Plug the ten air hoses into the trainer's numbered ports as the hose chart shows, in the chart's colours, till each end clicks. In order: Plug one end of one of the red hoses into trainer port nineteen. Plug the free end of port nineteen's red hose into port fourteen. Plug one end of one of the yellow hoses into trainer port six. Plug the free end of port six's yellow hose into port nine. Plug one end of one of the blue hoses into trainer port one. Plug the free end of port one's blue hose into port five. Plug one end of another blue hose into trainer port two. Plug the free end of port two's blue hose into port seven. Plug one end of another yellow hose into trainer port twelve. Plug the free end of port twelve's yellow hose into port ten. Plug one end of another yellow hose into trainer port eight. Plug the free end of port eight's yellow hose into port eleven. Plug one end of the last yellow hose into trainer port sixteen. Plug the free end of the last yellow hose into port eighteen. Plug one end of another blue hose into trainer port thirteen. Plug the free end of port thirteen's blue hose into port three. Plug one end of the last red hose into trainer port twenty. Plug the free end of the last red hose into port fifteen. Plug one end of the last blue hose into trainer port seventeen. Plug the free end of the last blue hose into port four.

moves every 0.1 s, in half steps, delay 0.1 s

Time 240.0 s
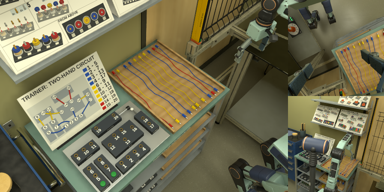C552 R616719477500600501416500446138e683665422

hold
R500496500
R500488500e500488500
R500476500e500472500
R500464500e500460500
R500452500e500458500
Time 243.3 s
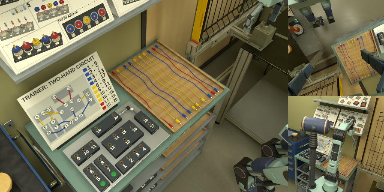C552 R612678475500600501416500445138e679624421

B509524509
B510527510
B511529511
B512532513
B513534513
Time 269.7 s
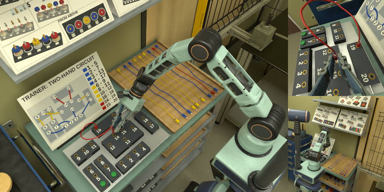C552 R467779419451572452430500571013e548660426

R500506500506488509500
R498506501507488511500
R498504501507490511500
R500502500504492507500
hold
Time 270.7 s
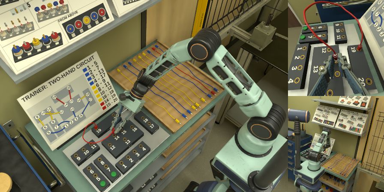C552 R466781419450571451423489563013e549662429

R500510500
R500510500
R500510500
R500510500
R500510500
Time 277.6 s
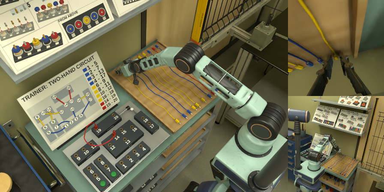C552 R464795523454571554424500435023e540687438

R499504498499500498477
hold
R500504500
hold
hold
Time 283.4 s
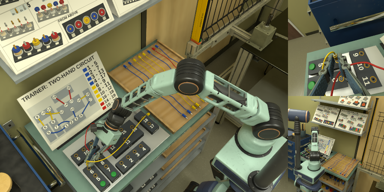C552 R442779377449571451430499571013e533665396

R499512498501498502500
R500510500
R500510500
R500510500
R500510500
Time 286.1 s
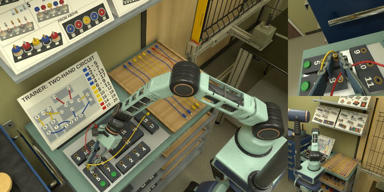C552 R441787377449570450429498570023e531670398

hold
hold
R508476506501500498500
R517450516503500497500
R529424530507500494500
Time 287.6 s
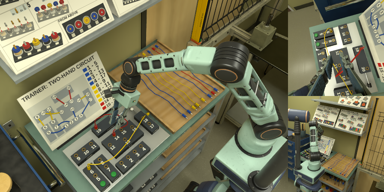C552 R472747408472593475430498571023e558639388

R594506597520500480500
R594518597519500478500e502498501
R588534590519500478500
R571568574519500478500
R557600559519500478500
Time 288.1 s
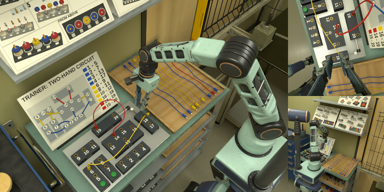C552 R495750431487599489430498571023e561637389

R543610544519500478500
R536602536518500483500
R528576526513500488500
R517550518509500494500
R508524508505500497500
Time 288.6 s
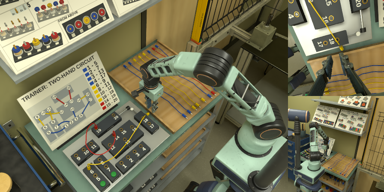C552 R509776445505600506430500571023e546648390

hold
R500500500
hold
hold
hold
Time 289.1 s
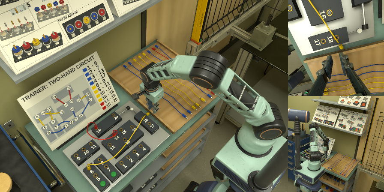C552 R510779446507599508430499571023e544650390

hold
hold
hold
R489514505499500502500
R477528508495500503500
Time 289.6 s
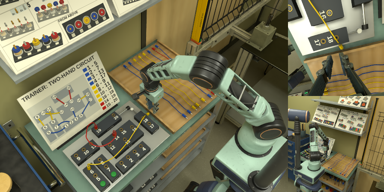C552 R510779446507599508430499571023e544650390

R474536511495500503500
R473538509495500503500
R483534507497500503500
R490530503
R498526501
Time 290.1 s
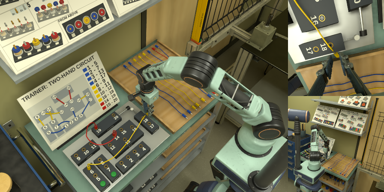C552 R504788449504600504430500571023e539657396

R500524500
R500514500
hold
hold
R500500500500500500477
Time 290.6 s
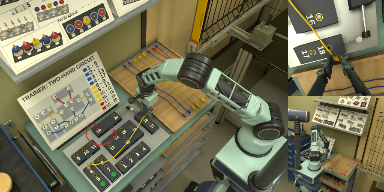C552 R503793449504600504430500571023e537660397

hold
hold
hold
hold
hold
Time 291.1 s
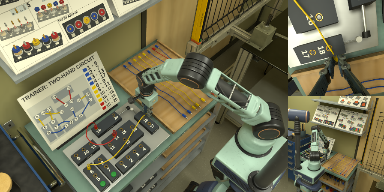C552 R503793449504600504430500571012e537660397

hold
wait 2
R498476499
R495446495499500502500
R489414490495500505500
R486394487491500506500
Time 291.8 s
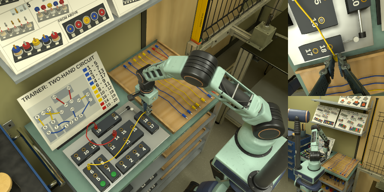C552 R502785448502600503430499571011e540656396

R482382488487500512500
R479376485482500517500
R464380474477500521500
R444396461475500523500e542470510
R419432445475500523500e512492505
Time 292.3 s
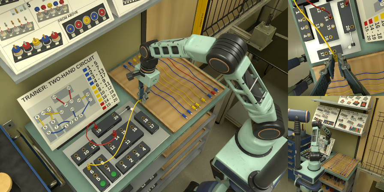C552 R495753443487598488430499572011e556641397

R400466429477500523500
R391490424479500522500
R390500420479500522500
R390502420477500523500
R390502422479500522500
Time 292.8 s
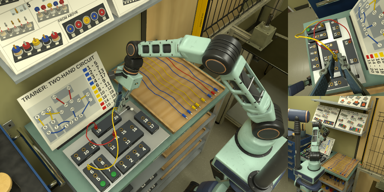C552 R468746423469590469430500571011e554643398

R390502422480500524500
R390506422480502524500
R395522425478502525500e453550510
R403546431478502525500
R416580440477502523500
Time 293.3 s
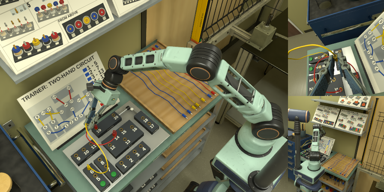C552 R442747405454576455430500571011e543653400

R434600455480502520500
R455610471486502516500
R470604479492502510500
R484582488495502505500
R492556494
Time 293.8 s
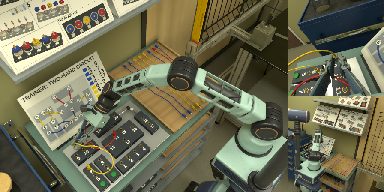C552 R426774393444560444429500571011e530675408

R498530499
hold
hold
hold
hold
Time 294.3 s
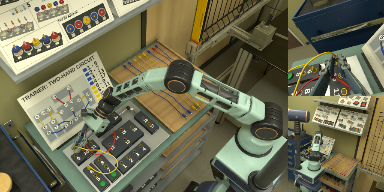C552 R425779392443560444430500571011e528680410

R500504500499502498500
R499508498497504495500
R499510496496506493500
R497510497
R499512498
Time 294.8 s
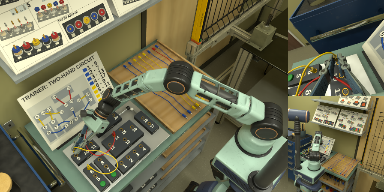C552 R425781392443561445432504574011e528681409

R500512500
R501510502e497508495
R500510500
R499510498
R500510500
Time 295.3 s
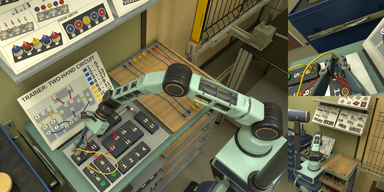C552 R425784392443561445432504574011e527683408

R501510502
R502512499
R502516499
R502518499
R500520500
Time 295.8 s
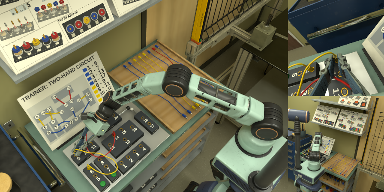C552 R425786392443560445432503574011e526685409

R502520499
R502524499
R502528499
R500532500
R500530500
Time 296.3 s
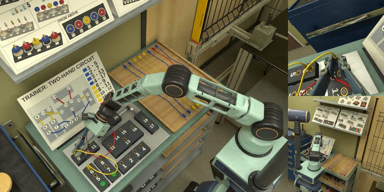C552 R425787392442559444432503574011e526687410

R502532499
R502536499
R498506501499500498500
R498504501501500496500
hold
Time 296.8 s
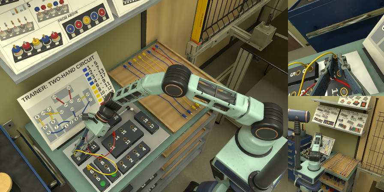C552 R425787392442559443432504573011e526687410

hold
hold
R500506500
R500500500
hold
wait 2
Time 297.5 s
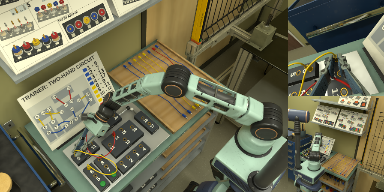C552 R425787392443560444432504573011e526686410

R500502500500500500512
hold
hold
hold
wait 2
R508480506502500499500
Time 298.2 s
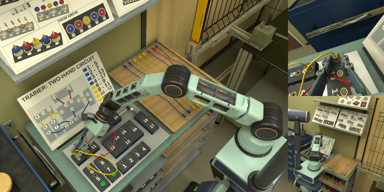C552 R425787392443560444432504573024e526687410

R516458514504500499500
R528432528512494499500
R536416536518488499500
R537398538527482499500
R539390537531480498500
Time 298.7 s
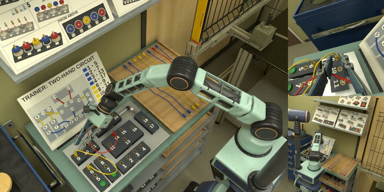C552 R430774397445565447430498571024e531673409

R539390539534478497500e543422458
R543402546536476497500
R559440565539476498500
R575480586537476498500
R583506594534476497500
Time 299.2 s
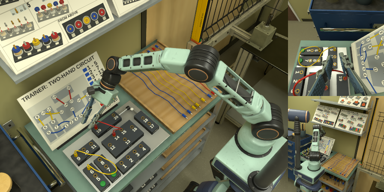C552 R442749410455580461417479552024e543653400

R582516596532478498500
R583518594532480498500
R586518597532480498500
R583516596532478498500e526480505
R583518596534478497500e524482506
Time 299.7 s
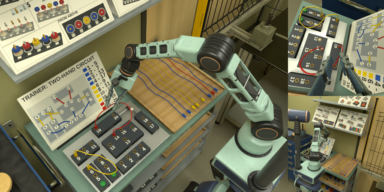C552 R463752433461589477410468529024e552645404

R583518596535480499500e527480509
R584516598533480499500
R583514596532480498500
R581516594532480498500
R582516592532480498500
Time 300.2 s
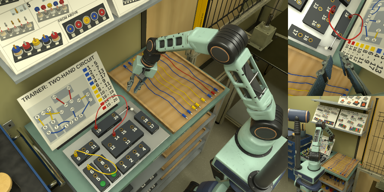C552 R488756462464593500407464498024e560640408

R579518595535480499500
R552526602537478498500
R520538606537478498500
R478548605537478498500
R449552596535480499500
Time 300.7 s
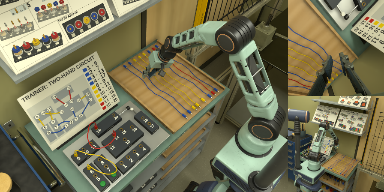C552 R504763488463590523410471468024e566641419

R431552589533480499500
R427554590533480501500
R427554592533480501500
R431552591533480501500
R433546582532482502500
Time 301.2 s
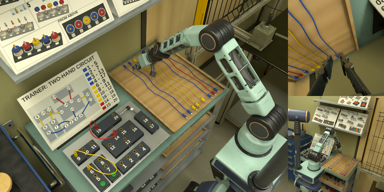C552 R488778514458580542418486444024e558660438

R441542574528484503500
R454532554521488503500
R470520535515492502500
R483508515
R493502504502498501500
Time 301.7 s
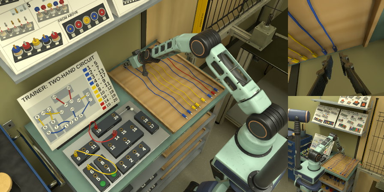C552 R475787531452570552426500432024e555679450

hold
R498500499
hold
hold
hold
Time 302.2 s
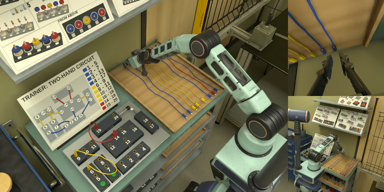C552 R474788532451569553427500432024e555680451

hold
hold
R498520499
R498536499499500498500
R498540501
R498530501
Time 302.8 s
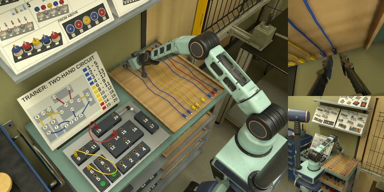C552 R474792532451570553427500432024e554683451

R502520499
R500506500
R500506500500500500477
hold
hold
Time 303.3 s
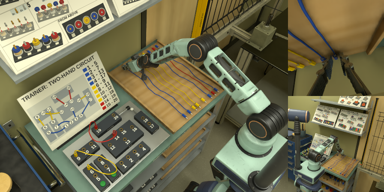C552 R474795532451569553427501432023e554686453

hold
hold
hold
hold
hold
R501480496
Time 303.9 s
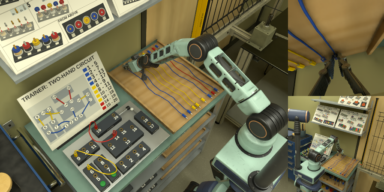C552 R474795532451569553427501432013e554686453

R506452490496500499500
R511418478491506498500
R515400463483512498500
R516394444473518499500
R520396428467524501500e461420378
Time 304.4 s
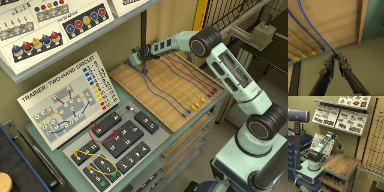C552 R476780527453573550424496435013e553672444

R528408412463528500500e470430380
R537424399460530498500
R548448392458530499500
R554470384458528499500
R550482377458526499500
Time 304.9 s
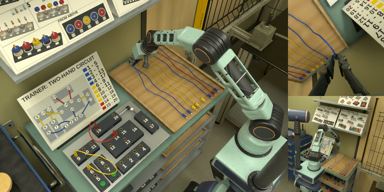C552 R486758500463588531410475463013e551652417

R543484373460526498500
R524486372460528498500
R506486368458528499500
R489486366458528499500
R481486366461526500500e510486460
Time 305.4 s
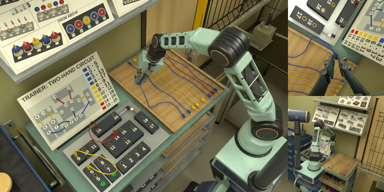C552 R493754469467594509406467494013e559640403

R475486366461526500500
R475486368461526500500
R475486368459526501500
R475486368459526503500
R475486366461526502500
